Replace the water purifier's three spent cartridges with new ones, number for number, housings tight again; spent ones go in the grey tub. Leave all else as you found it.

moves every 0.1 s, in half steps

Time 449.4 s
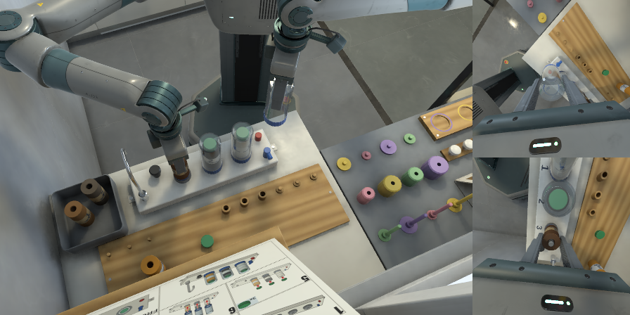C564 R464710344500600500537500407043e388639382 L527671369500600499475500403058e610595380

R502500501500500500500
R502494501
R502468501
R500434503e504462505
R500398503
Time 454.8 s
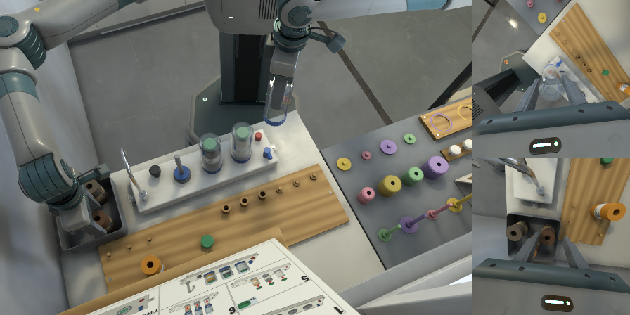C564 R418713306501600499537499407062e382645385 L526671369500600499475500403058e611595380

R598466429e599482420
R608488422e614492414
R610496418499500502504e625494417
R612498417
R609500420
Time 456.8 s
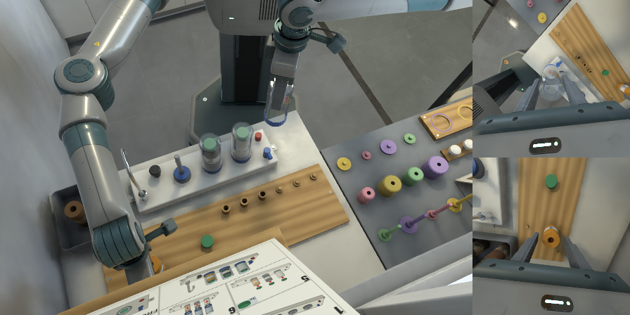C564 R451720280500600500537500407066e423649361 L527671369500600500475500403058e611595380

hold
hold
R500500503500500500469
hold
hold
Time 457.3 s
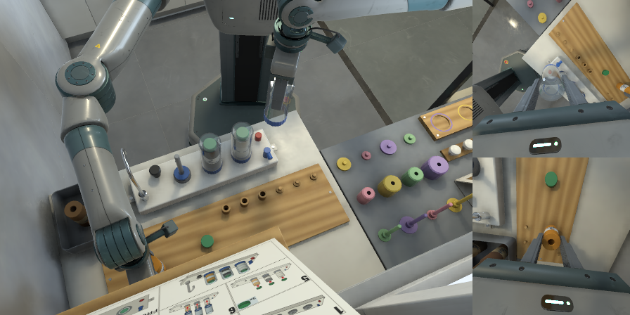C564 R451722280500600500537500407043e423651361 L527671369500600499475500403058e611595380

hold
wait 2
R502470507e506484499
R503440515e494466505
R510412540e465448516
R515400572e438442528
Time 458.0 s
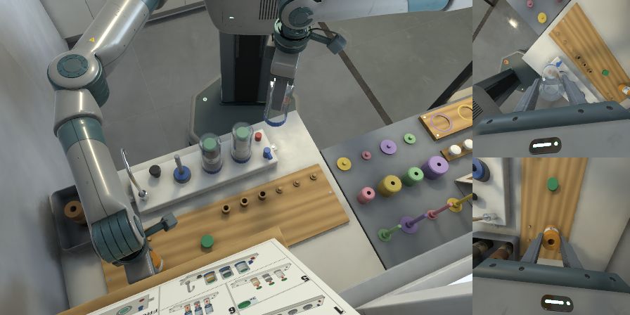C564 R452714283500600500537500407043e421646362 L527671369500600500475500403058e610595380

R520404599e418446541
R522408615e418448545
R525414622e425450546
R527416626
R527416626
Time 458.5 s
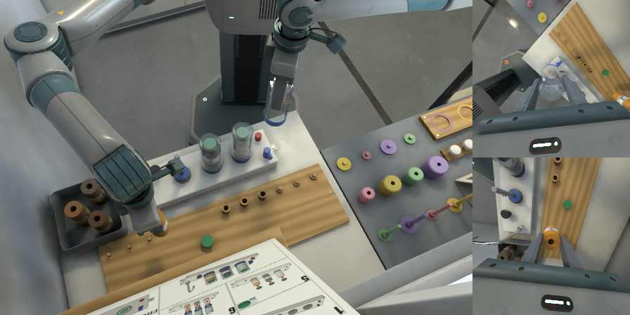C564 R456697304500600499537499407043e404635371 L527671369500600500475500403058e611595380

R527416626
R527416626
R527420629e462456539
R527430632e465458539
R529440633e469462537
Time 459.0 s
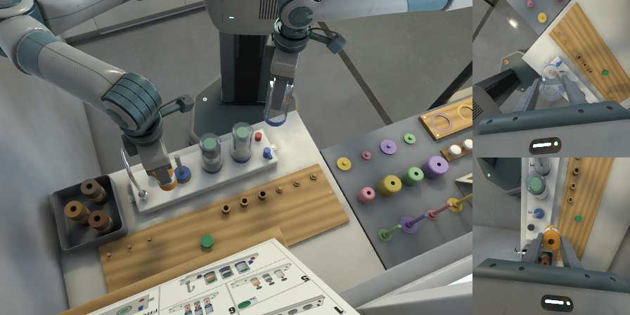C564 R461682329500600499537499407043e394627380 L527671369500600500475500403058e611595380

R526456621e474472531
R522472603
R514486567
R509492537
hold
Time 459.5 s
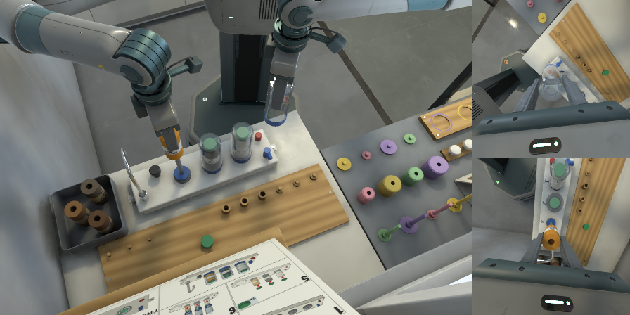C564 R464677344500600500537500407043e390623385 L527671369500600499475500403058e610595380

hold
hold
hold
R502514504
R502530501499500502500
R502540501
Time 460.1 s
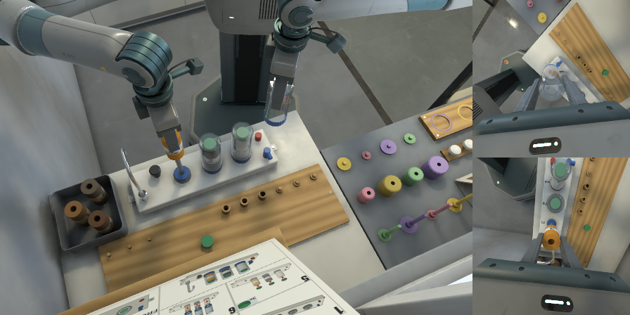C564 R464680345500600500537500407043e390624385 L527671369500600499475500403058e610595380

R502538501
R502534501
R502536504
R500550503
R500568503
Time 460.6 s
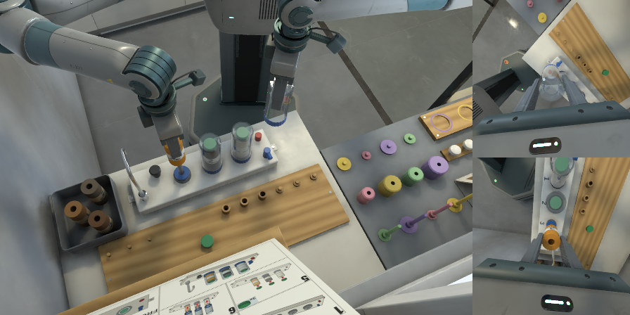C564 R464689345500600500537500407043e389628384 L527671369500600499475500403058e610595380

R500588503
R502598501e494548491
R502592501
R502578501
R502558504
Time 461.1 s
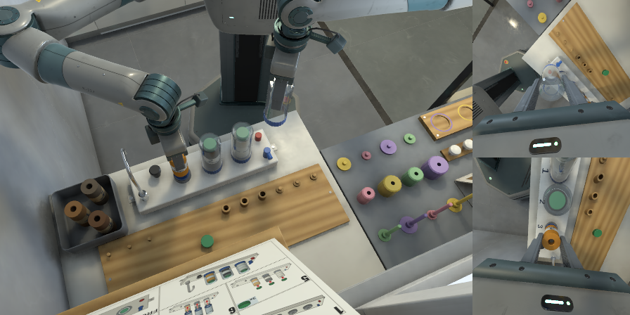C564 R464706344500600500537500407043e388636382 L527671369500600500475500403058e610595380

R500540503
R500522503
hold
hold
hold
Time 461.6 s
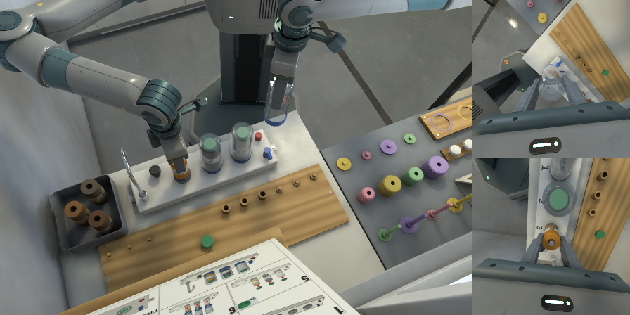C564 R464710345500600499537499407043e388639382 L527671369500600499475500403058e610595380

R502502501500500500517
hold
hold
hold
R502492504
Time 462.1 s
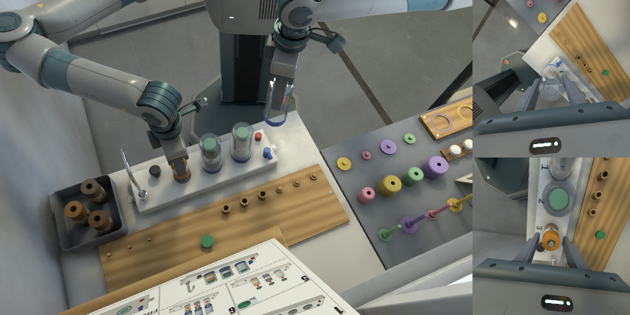C564 R464711344500600500537500407060e388639382 L527671369500600500475500403058e610595380

R502470504
R503442500
R509416482
R519406459500500500497
R532426429
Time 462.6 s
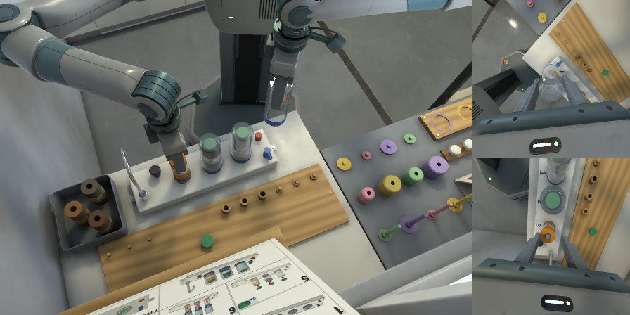C564 R465698341500600500537499407057e389634381 L527671369500600499475500403058e610595380

R543460402e576478450
R545502388
R546536387
R543566394
R539586404
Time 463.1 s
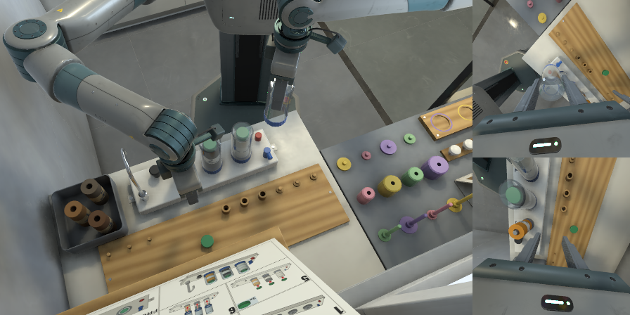C564 R474701320500600501537501407057e404634371 L527671369500600499475500403058e610595380

R535598411
R536604414497498500500
R533606417e576562460
R532606422e578560464
R526596437
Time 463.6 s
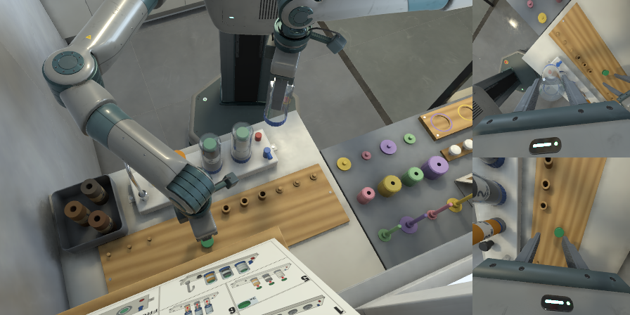C564 R481721303500600501537501407057e419646363 L527671369500600499475500403058e610595380

R518582453
R511554473
hold
hold
hold
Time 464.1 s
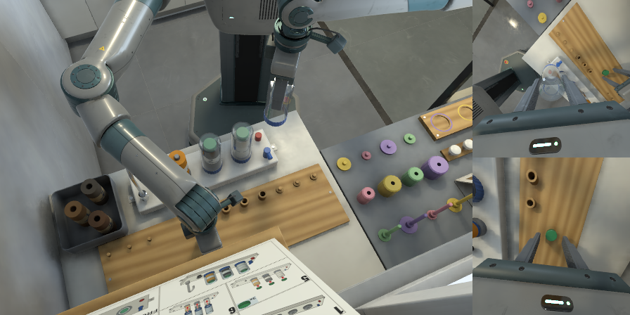C564 R483730299500600500538500407057e425652361 L527671369500600499475500403058e610595380

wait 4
R498498503
hold
hold
hold
R500516503
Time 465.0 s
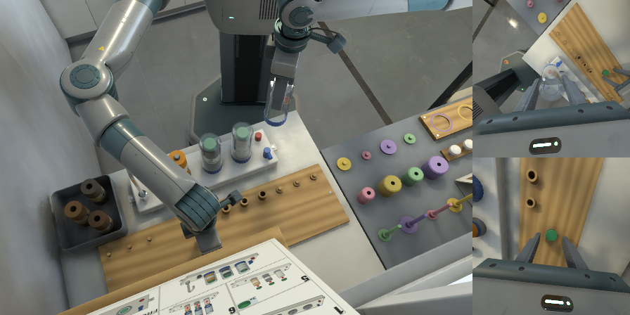C564 R483730299500600500538500407057e425652361 L527671369500600500475500403058e610595380

R502532501500502500500
R502544501
R500542500
R499530502
hold
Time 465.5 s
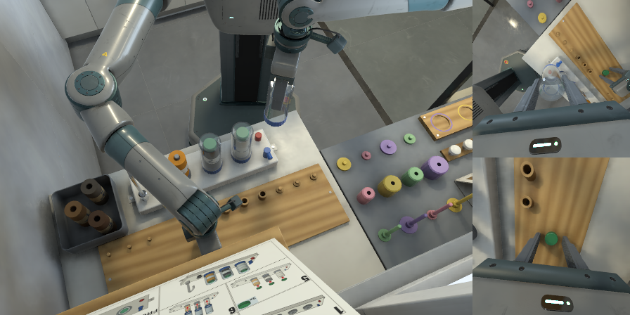C564 R483738299500600500537500407057e425656361 L527671369500600500475500403058e610595380

hold
R500498503500500500468
R500498503
hold
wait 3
R498468506
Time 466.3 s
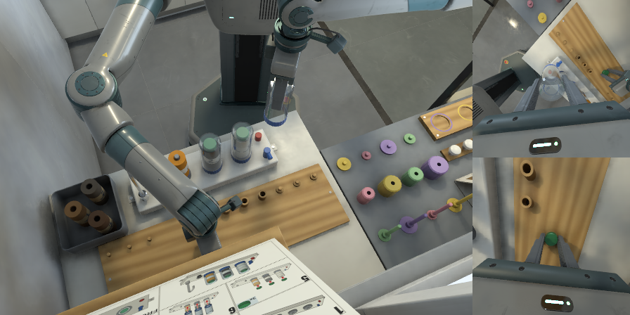C564 R483738299500600500537500407033e425657361 L527671369500600500475500403058e610595380

R496438512
R488404531e469442511
R480390555
R470386575
R466388587
